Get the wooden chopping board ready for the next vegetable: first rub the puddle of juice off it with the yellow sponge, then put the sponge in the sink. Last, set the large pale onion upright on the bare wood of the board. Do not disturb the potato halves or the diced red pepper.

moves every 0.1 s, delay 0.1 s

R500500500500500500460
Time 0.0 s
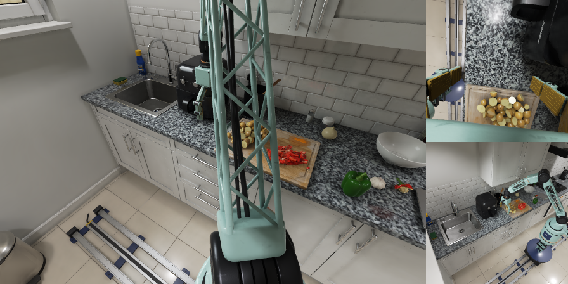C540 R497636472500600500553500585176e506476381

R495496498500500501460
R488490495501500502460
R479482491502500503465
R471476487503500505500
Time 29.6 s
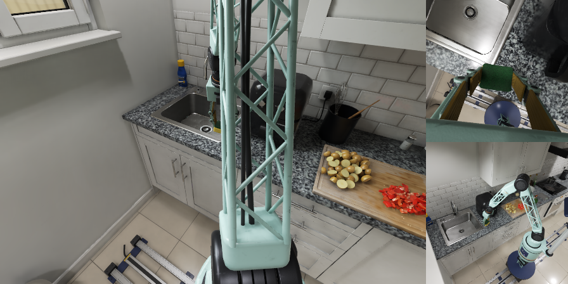C540 R512637447507598519597498475079e512459358

R476512551503496502500
R481514552503497502500
R486515554503497501500
R490516555504496501500
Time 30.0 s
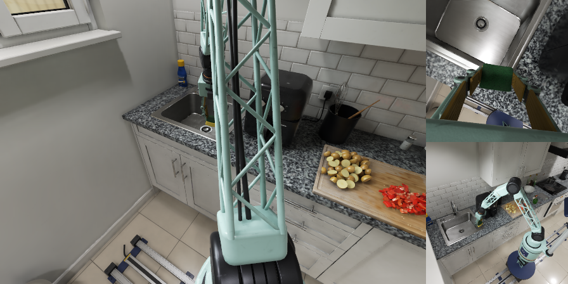C540 R503643468505598520598499480079e506469373

R493517555504496501500
R495517555504497501500
R496521555504497501500
R496525552504497500500
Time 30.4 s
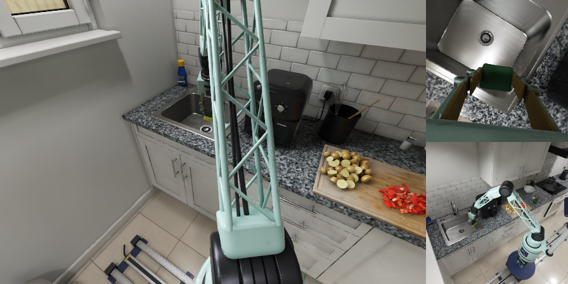C540 R500650491504598521599499485079e505482388

R497532547505498500500
R497539541505498500500
R499546531
R500552522
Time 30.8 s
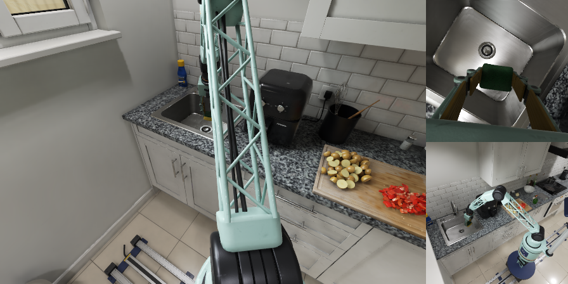C540 R499664510503597523599499488079e504498403

R501556513
R502557507
R502555504
R502551503
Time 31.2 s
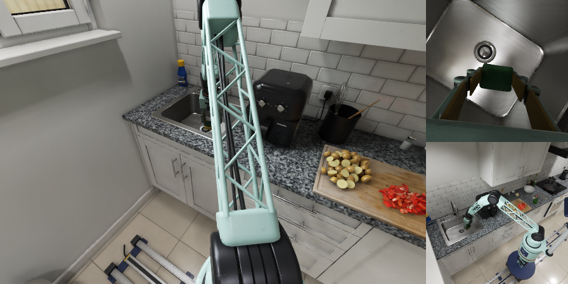C540 R499687515503597524599500488079e503515415

R501541502
R501530500
R501522500
R500517500
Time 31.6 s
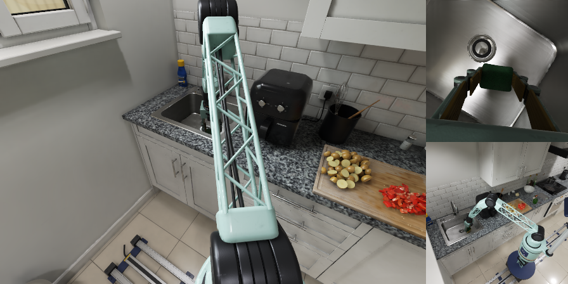C540 R499703515503597525599500488079e503527422

R500510500
hold
hold
R500501500500499500538
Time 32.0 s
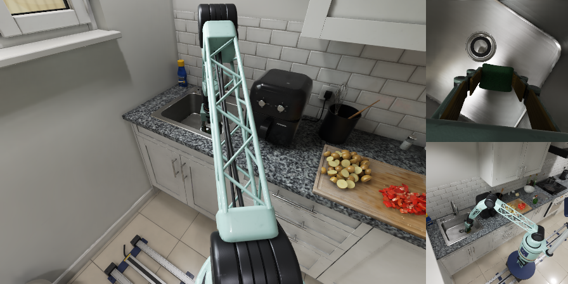C540 R499706515503597526599500488080e503530423

hold
hold
hold
hold
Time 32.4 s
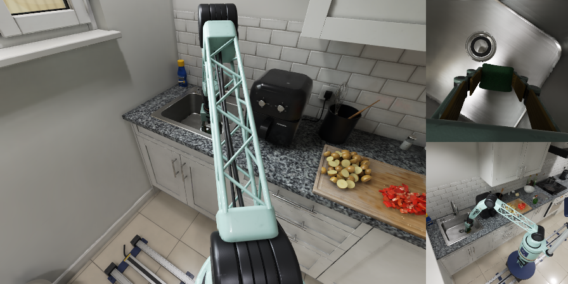C540 R500706515503597526599500489080e503530423

hold
hold
hold
hold
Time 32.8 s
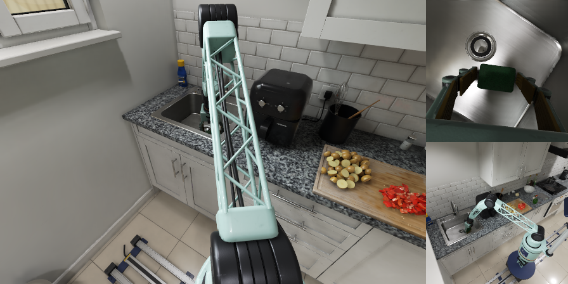C540 R500707515503597526599500489117e503530423

hold
R500494500
R500482498
R500467497
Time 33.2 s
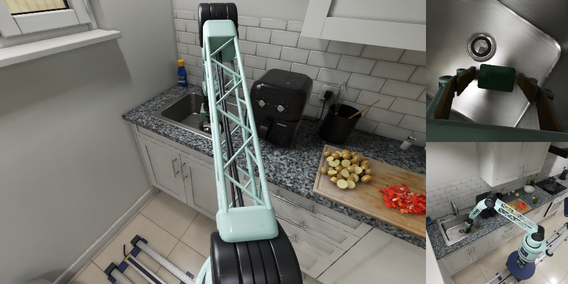C540 R500705515503597526599500489118e503529423

R499455496
R499449494
R500446494
R500445494
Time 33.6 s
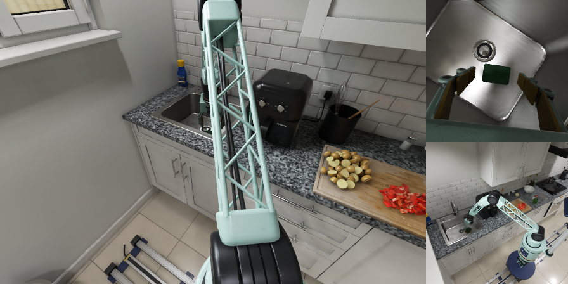C540 R499685513503596527599500489118e504516416

R500446491
R500447486498501500500
R500450480
R501456470497502500500
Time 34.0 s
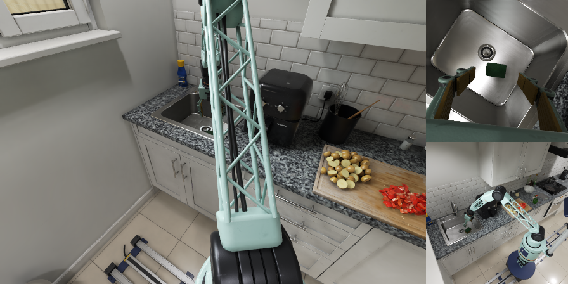C540 R499662508503596527599500488118e504499404

R502462461496502500500
R503470455496502500500
R503478451496503501500
R503482447495503501500
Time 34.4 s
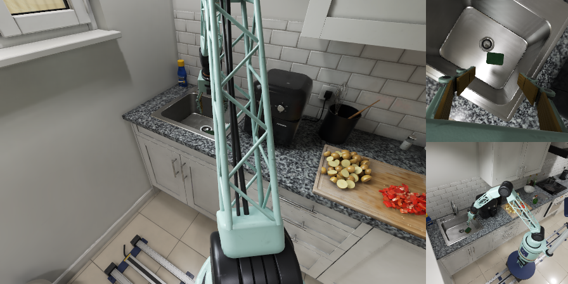C540 R500647491503597525599501485118e505483389

R504484446494503500500
R506486446494503500500
R509487447494503500500
R514488447495503500500
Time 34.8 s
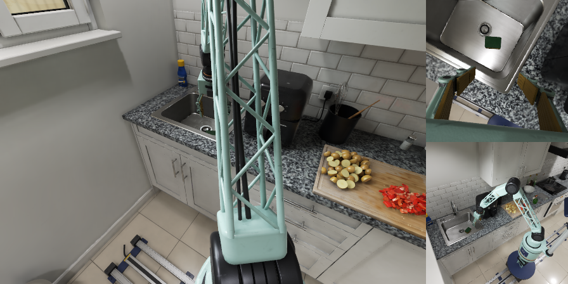C540 R502640469503598521598501481118e507471375

R518488449495503500500
R524489451495503501500
R529491453494504501500
R534493455495504500500
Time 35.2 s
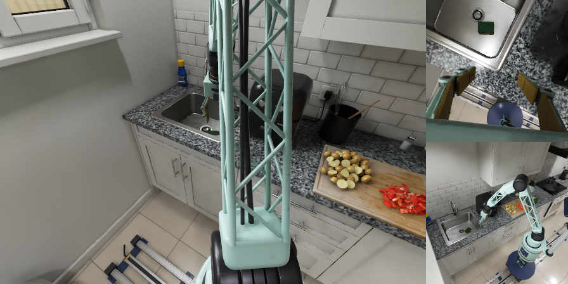C540 R511635447503598518597501477118e511461360

R537495459495503499500
R541496462496503499500
R544497466496503500500
R546498468496503500500
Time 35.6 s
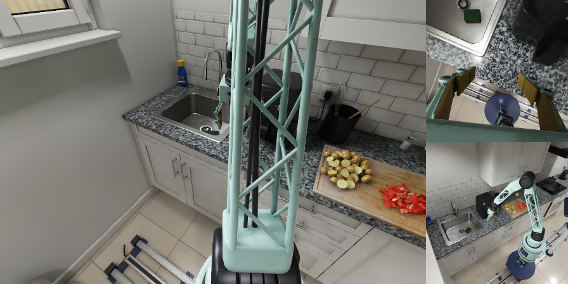C540 R526633430503599515596502472118e519455349

R548499470497503499500
R548500471497504498500
R548499470497504498500
R548499472498503498500
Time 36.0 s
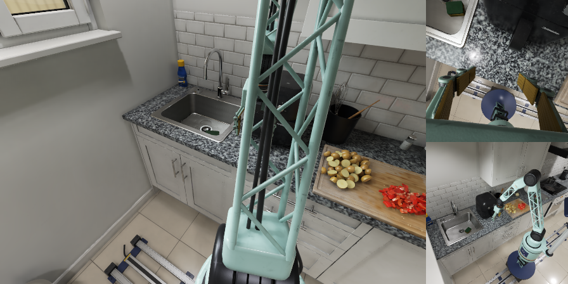C540 R546632417502599512595502468118e529452341

R549499472498503498500
R550500473498503498500
R551500475498504498500
R552500476
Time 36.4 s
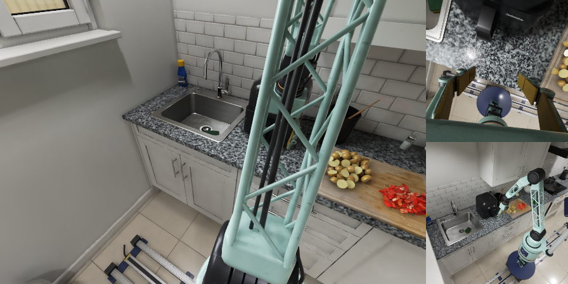C540 R567632405502599512593503464118e538450335

R553500478499503497500
R553500480500504497500
R553501482500504496500
R554501484500504496500
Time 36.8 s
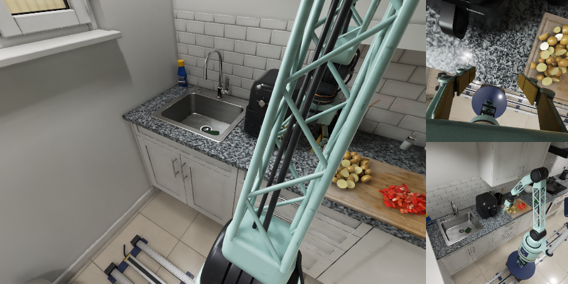C540 R589631396503599513591503460118e549450330

R555501486500504496500
R556502486501504496500
R556503489502504495500
R556502491502504495500
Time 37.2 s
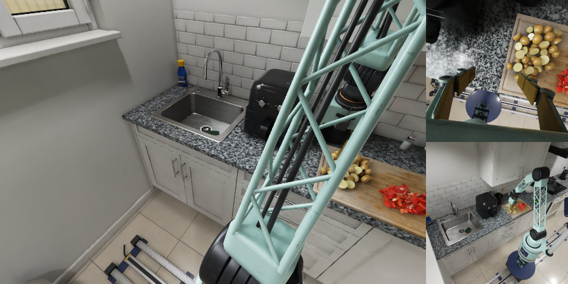C540 R612632391506599515589502455118e559452327

R556502492502504495500
R557503494503504495500
R557502495504504495500
R556502496504504495500
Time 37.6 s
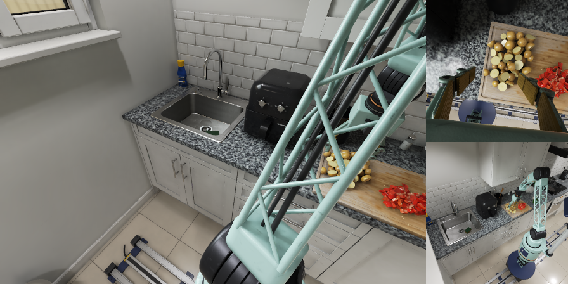C540 R636633388510598520587501451118e571455325

R557503497504504495500
R557503497504504495500
R557503497504504495500
R557503496504504495500
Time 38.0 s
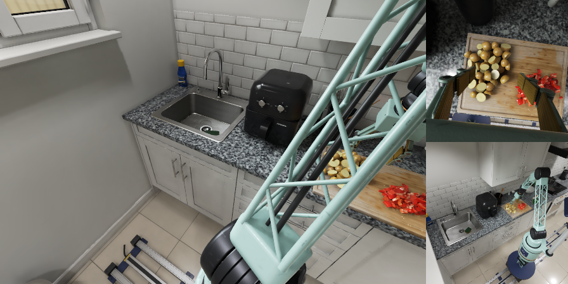C540 R659633386515596525584501446118e583460324

R557502496504504494500
R557502497504504495500
R556502498505504495500
R557503497505504495500
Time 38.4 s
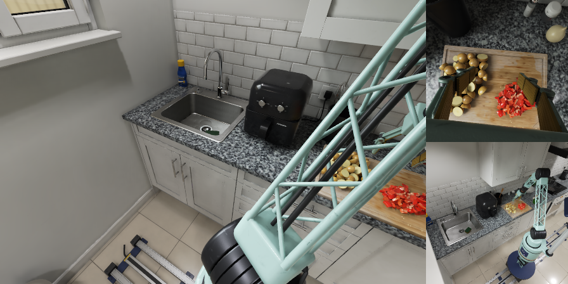C540 R683634385520594529582500442118e595466323

R557502497505504495500
R557502498505504495500
R557503499505504495500
R557503501505504495500
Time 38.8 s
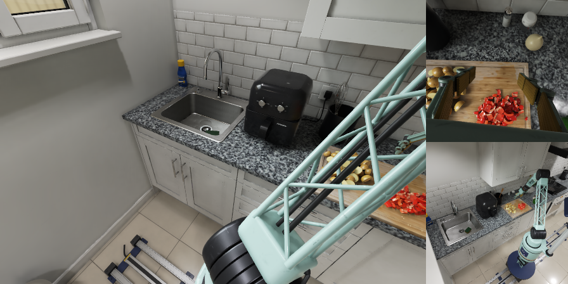C540 R707635383525591533579501438118e608474321

R557505502504504495500
R556505503503503496500
R557506505503502496500
R555508507503502496500
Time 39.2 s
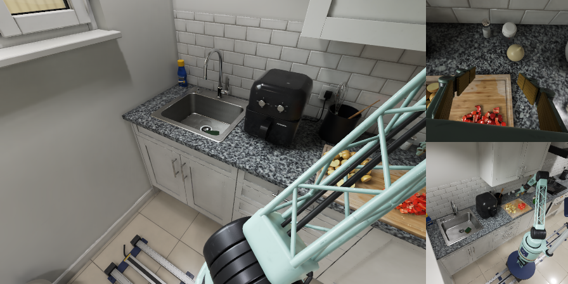C540 R731637384529589535576501435118e621484320

R552510509
R544509510502501497500
R533507508
R520504505
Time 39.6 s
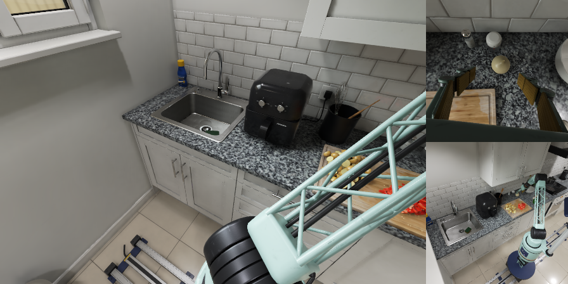C540 R750641387531588536575501434118e633497322

hold
hold
hold
R504511505501500499494
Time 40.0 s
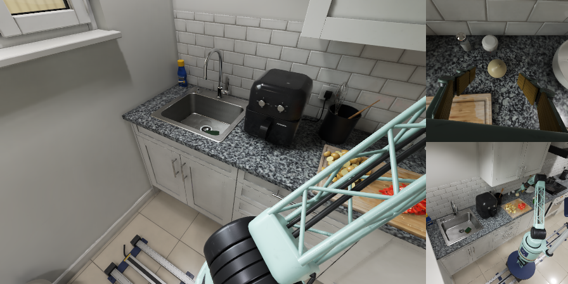C540 R754641388532587537575500434118e636500322

R509523509
R513533513
R513534514
R512531513500501499500
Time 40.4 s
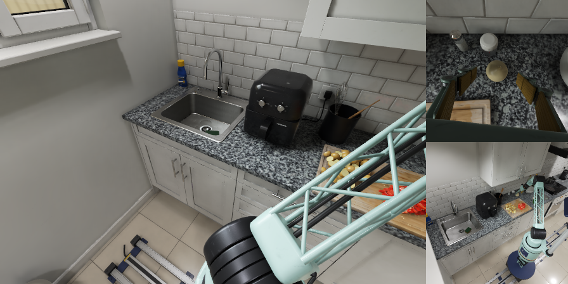C540 R758651392532587538575501434112e640507325

R510527511
R507519509
R505514507
R503508504
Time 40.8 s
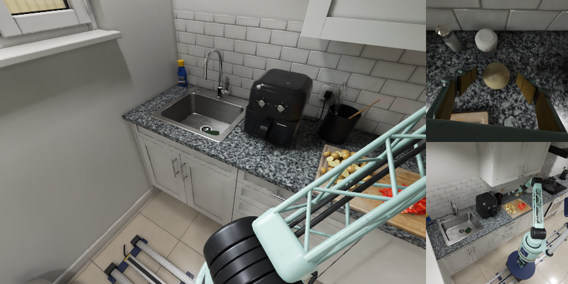C540 R762662396532587537575501433112e646517329

hold
R500499500
R500500500500500499460
R500501500500500500460
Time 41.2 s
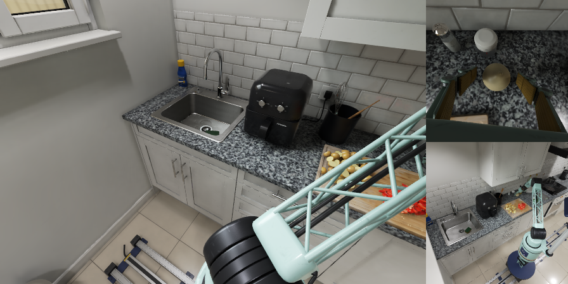C540 R762663396533587537575500433112e647519330

R500500500500500500460
R501500500500500500460
R500500500500500500460
R500500500500500500460
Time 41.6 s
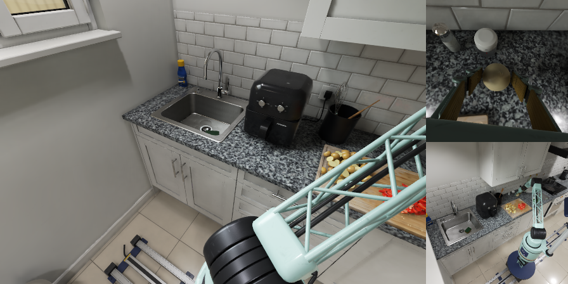C540 R762663396533587537575500433076e647519330

R500500500500500500460
R500500500500500500490
R500500500500500500490
R500500500500500500490
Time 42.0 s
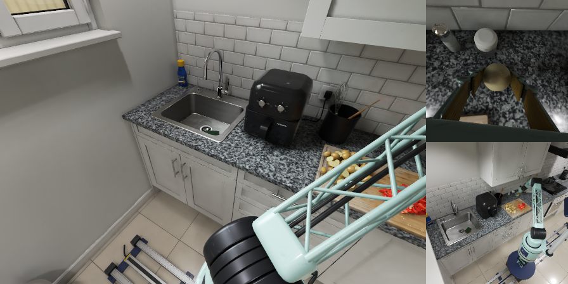C540 R762663396533587537575500433072e647519330

hold
hold
hold
hold
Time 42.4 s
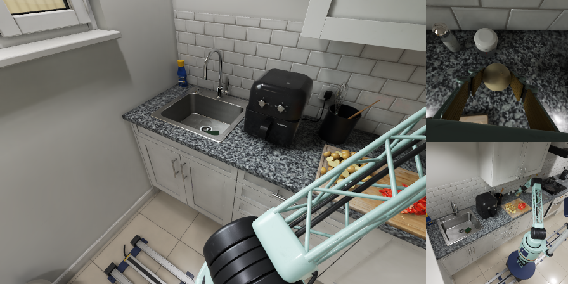C540 R762663396533587537575500433072e647519330

R500488500
R498475500
R487464498500499500500
R474464496500498500500
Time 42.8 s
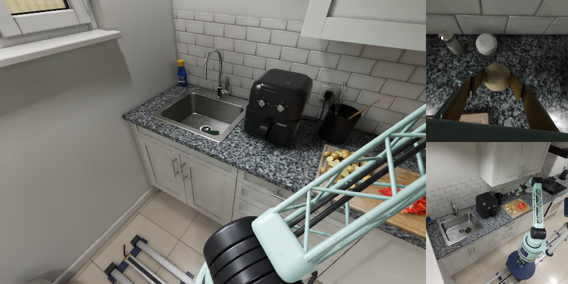C540 R762656396534586537575500433072e645516329

R459475494500497501500
R450487493499496501500
R446498493499495502500
R444499492499495502500
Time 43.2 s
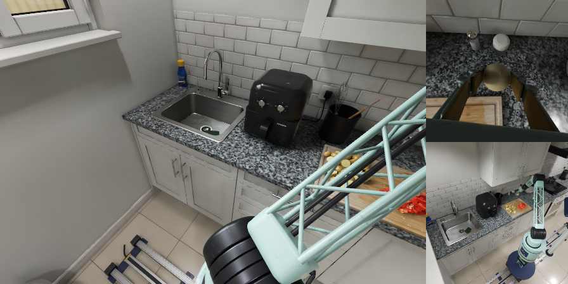C540 R744648394534586539577499437072e634500326

R445498492499495503500
R445499493499495503500
R445500493499495503500
R448503493500496503500
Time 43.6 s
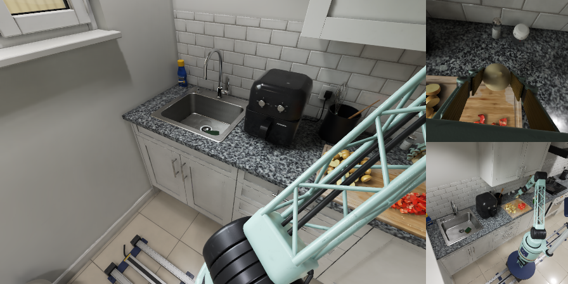C540 R720647391531586541581498441072e623488325

R457512494500497503500
R468520496500497502500
R480525498
R488523498
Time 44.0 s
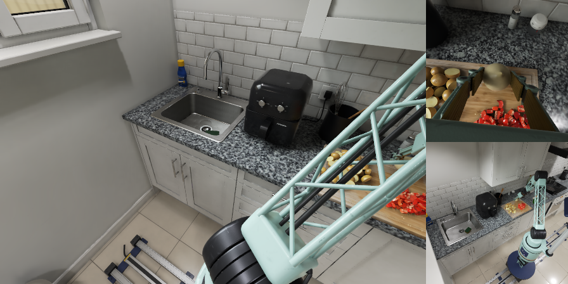C540 R704652389529586542583499444072e617482324

R495518499
R498513499
hold
R500501500
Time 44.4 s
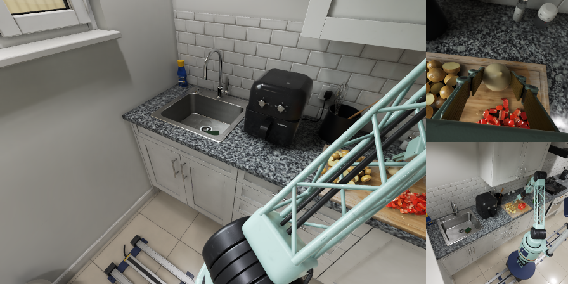C540 R702659388528586542583500445072e621486326

hold
hold
R500501500500500500533
hold
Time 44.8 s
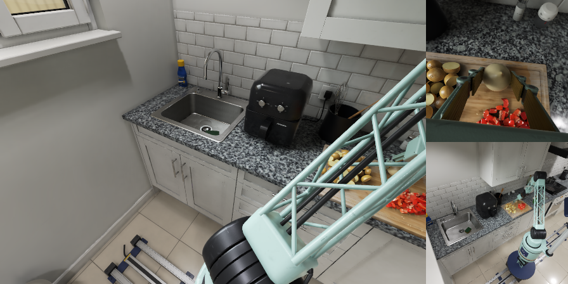C540 R702659388528586542583500445072e621486326

hold
hold
hold
hold
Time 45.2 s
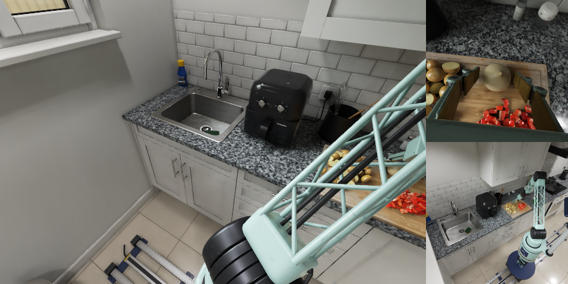C540 R702659388528586542583500445104e621486326

R500498499
R497490495
R493480491
R490471486
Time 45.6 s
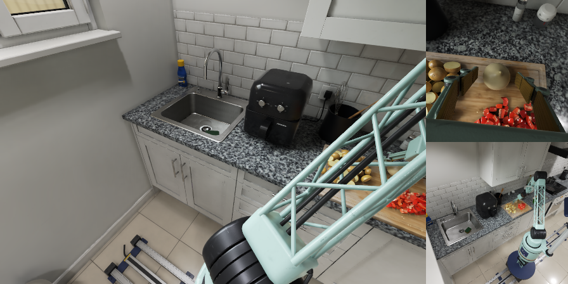C540 R701656387528586542583500445105e620485325

R488467482
R484466477
R481466473
R478470469
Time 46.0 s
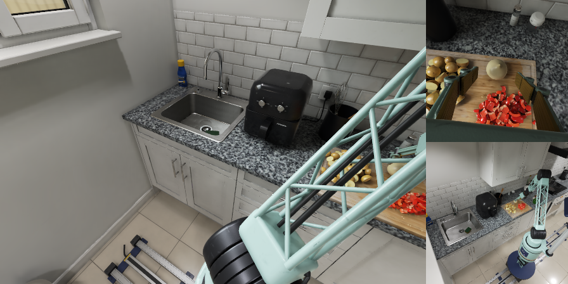C540 R696642379529586542583500444105e610474318

R475475465
R474478464
R475480467
R480485475
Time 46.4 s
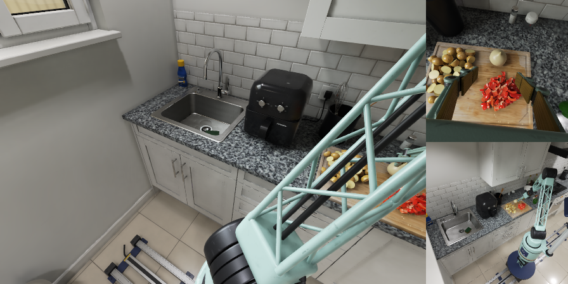C540 R685630364529586543583499444105e597463307

R486491482
R493497491
hold
hold
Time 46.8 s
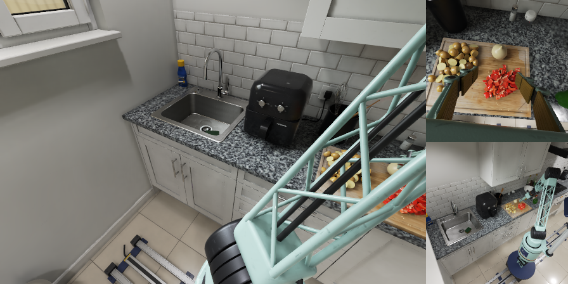C540 R680626358529586542583500444105e590458301

hold
hold
hold
hold
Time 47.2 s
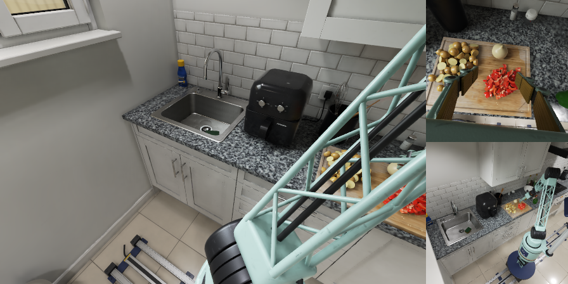C540 R680626358528586542583500445105e590458301

hold
hold
hold
hold
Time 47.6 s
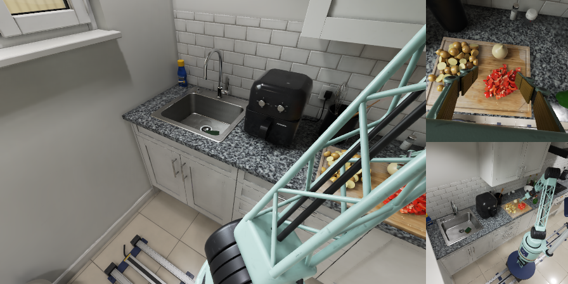C540 R680626358528586542583500445105e590458301

hold
hold
hold
hold
